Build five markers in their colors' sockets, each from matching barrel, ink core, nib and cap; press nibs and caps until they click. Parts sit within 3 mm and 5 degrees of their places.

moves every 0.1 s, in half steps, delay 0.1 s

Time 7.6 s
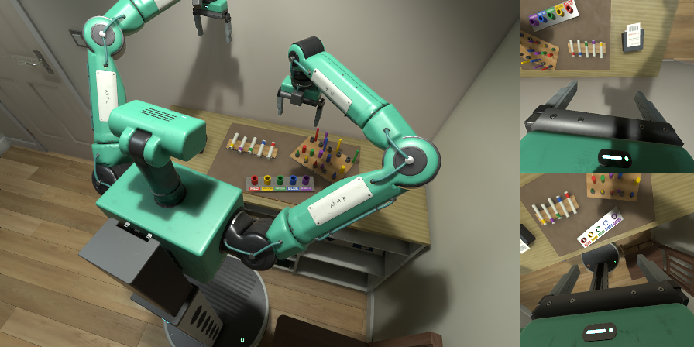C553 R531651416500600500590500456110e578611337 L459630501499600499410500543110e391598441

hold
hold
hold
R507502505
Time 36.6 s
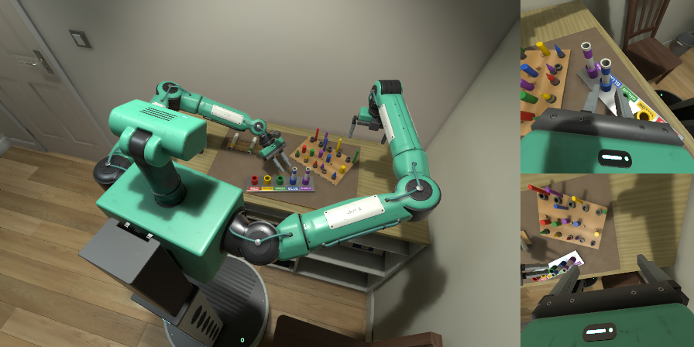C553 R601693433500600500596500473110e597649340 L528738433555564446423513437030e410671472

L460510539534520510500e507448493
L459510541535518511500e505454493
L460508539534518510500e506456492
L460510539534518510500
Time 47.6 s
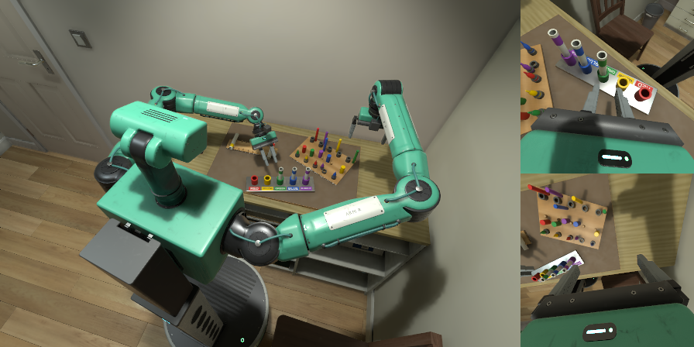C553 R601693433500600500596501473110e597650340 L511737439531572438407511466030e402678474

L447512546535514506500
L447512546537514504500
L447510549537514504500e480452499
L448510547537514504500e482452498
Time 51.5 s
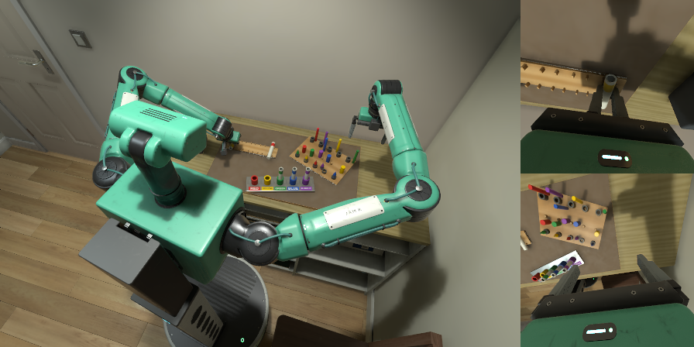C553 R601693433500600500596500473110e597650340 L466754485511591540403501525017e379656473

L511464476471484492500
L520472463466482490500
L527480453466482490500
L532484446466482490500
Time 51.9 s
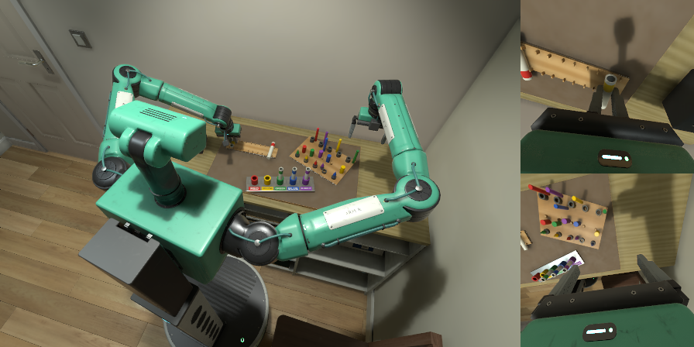C553 R601693433500600500596500473110e597650340 L468747481513597522401510513017e376655472

L532484446466482490500
L532484449466482490500
L532484449466482490500
L532482449468484489500e511514503
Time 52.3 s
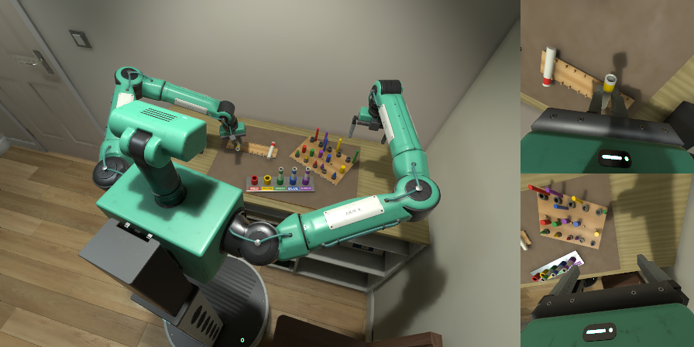C553 R601693433500600500596500473110e597650340 L475744470518598500402518496017e377658473

L533482448468484489500e508516503
L533480448466482490500
L531482448468482492500
L532480449468482492500
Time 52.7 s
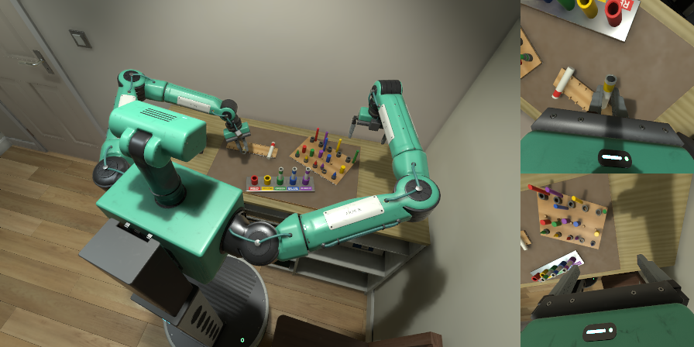C553 R601693433500600500596500473110e597650340 L483740459526594480405522479017e379661473

L532480449466482490500
L533480450468482489500
L533480450468482489500
L533478450466482490500
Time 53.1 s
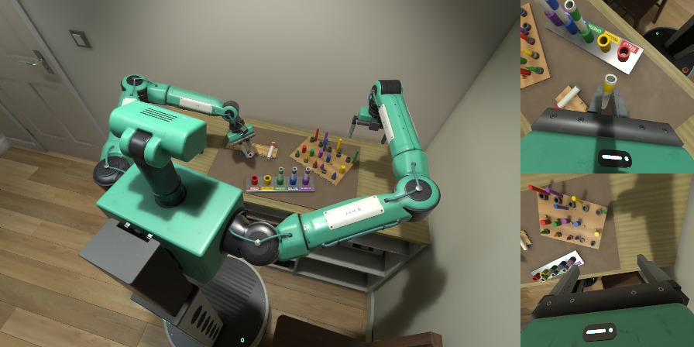C553 R601693433500600500596500473110e597650340 L490736449536586463410521461017e380667474

L533478450466482490500
L533478450468482489500e504530502
L532478452468482489500
L533476453466482490500
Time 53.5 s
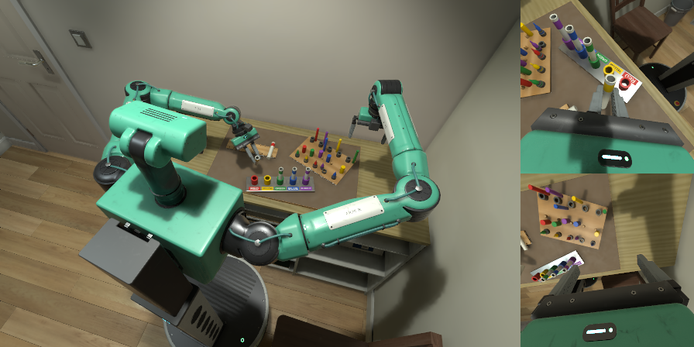C553 R601693433500600500596500473110e597650340 L499732437549571449419515443017e381675474

L533476453466482490500
L532478455468482489500
L530482459469484490500
L518494472475486493500
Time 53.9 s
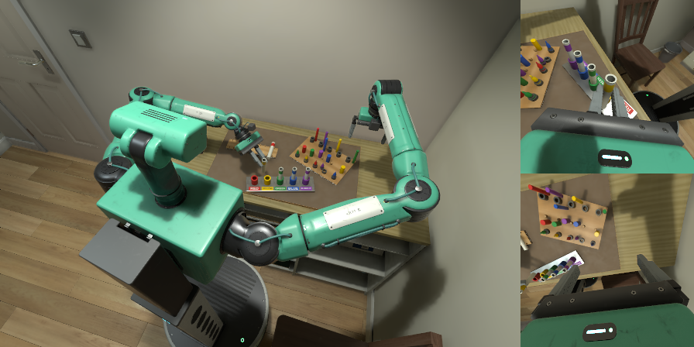C553 R601693433500600500596500473110e597650340 L505728429559556442427506432017e381681474

L506508486482490495500
hold
L497502500497498497500
hold
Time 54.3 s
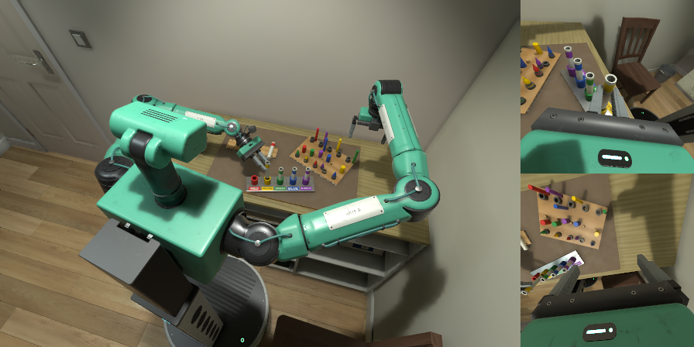C553 R601693433500600500596500473110e597650340 L508728425565545439432499426017e381689473

hold
L499504499
L500510500499500501500
L499514501
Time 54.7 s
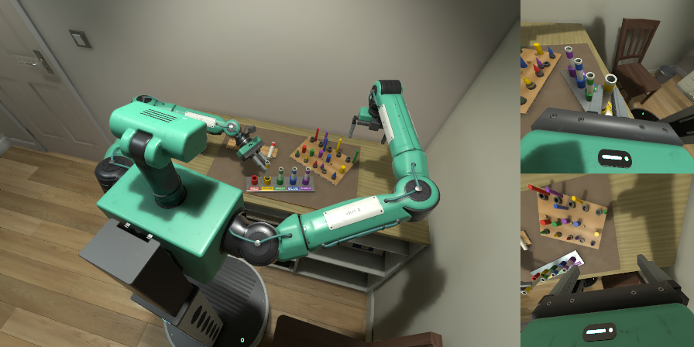C553 R601693433500600500596500473110e597650340 L508729425566545439433499426017e381690473

L497518500
L496532498
L497542497
L499538499
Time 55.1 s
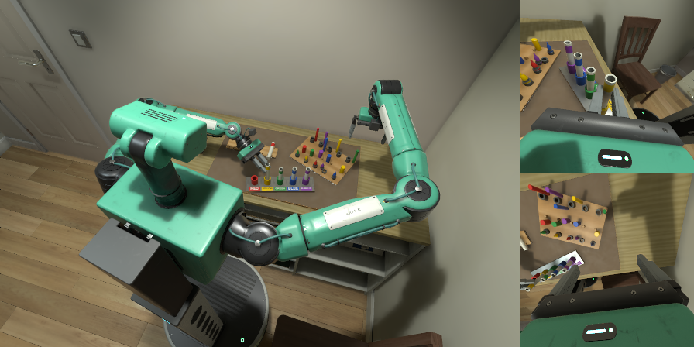C553 R601693433500600500596500473110e597650340 L508733426566544439433498426017e381692473

L499528499
L497514500
L497504500
hold
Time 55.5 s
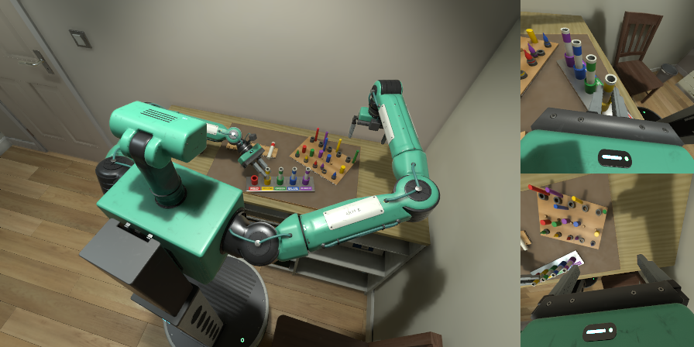C553 R601693433500600500596500473110e597650340 L508740425566544439433498426017e381697472

hold
L497500500500500500513
hold
hold
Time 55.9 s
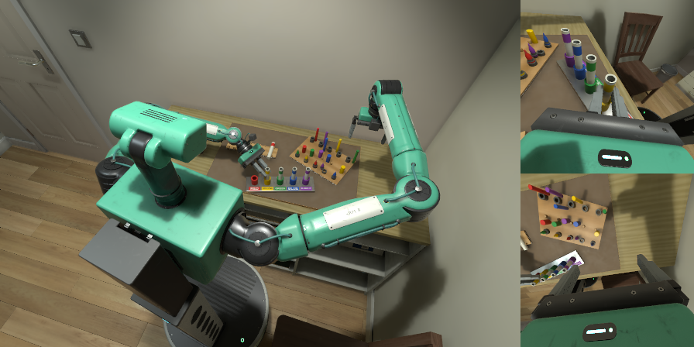C553 R601693433500600500596500473110e597650340 L508740426566544439433498426028e381697472

hold
hold
hold
hold
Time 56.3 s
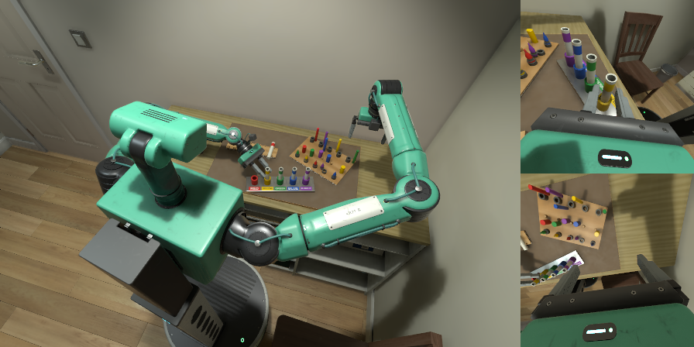C553 R601693433500600500596500473110e597650340 L508740426566544439433498426030e381697472

L490494507498494507500
L481490515497488514500e490458507
L475482523495482521500
L472476523493478525500
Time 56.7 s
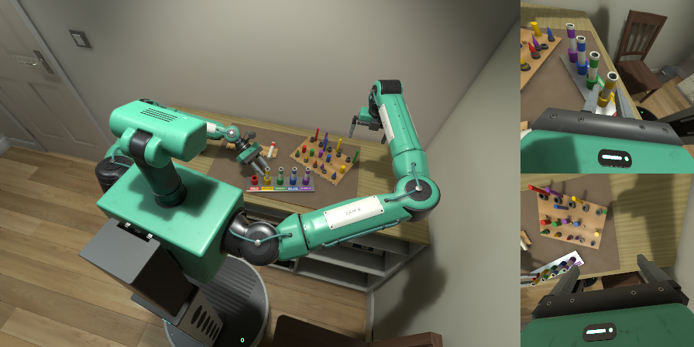C553 R601693433500600500596500473110e597650340 L506739428566548442437492423030e380693472

L478466517493476528500
L488456508493476528500
L493452504493476528500
L493452504493476528500
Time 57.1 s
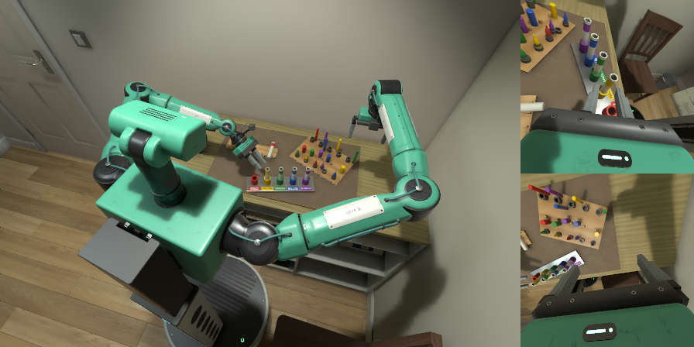C553 R601693433500600500596500473110e597650340 L503731431565558451455477414030e379674474

L491452505493474528500
L490454507492474529500e520396484
L490460507492476529500e523406481
L494466511493476528500
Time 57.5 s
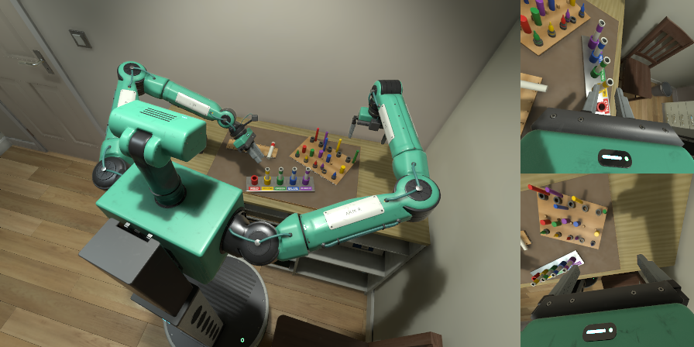C553 R601693433500600500596500473110e597650340 L501722433560568458477465409030e382652472

L497474514493476528500
L498484515492476527500
L501492518492476527500
L502500523493474528500
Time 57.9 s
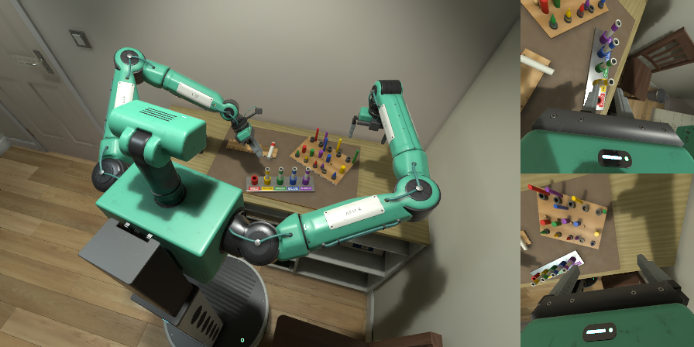C553 R601693433500600500596500473110e597649340 L501717436552577464501457410030e388636467

L503508527493476528500
L504518528493476528500
L507526531493476528500
L507530534493476528500
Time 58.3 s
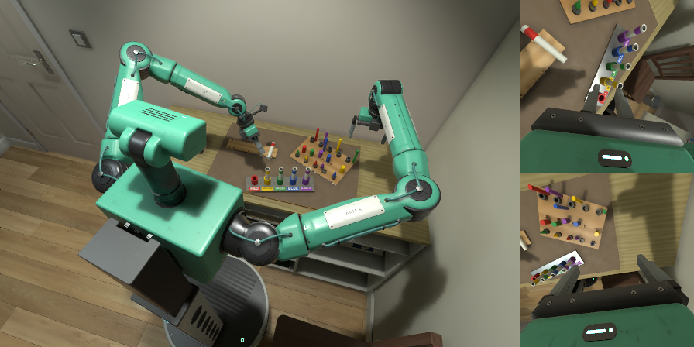C553 R601693433500600500596500473110e597649340 L502720442541585468526455414030e396629464

L508534536493474528500
L508534536493474528500
L509532533493476528500
L509530533492476527500
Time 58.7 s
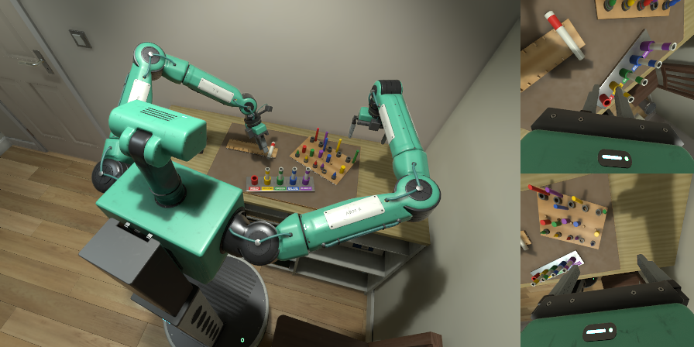C553 R601693433500600500596500473110e597649340 L505727450528591470550459424030e407629463

L507530534493476525500
L507530534495476527500e547540503
L507532534493476528500e544554509
L507532534493474528500e545562510
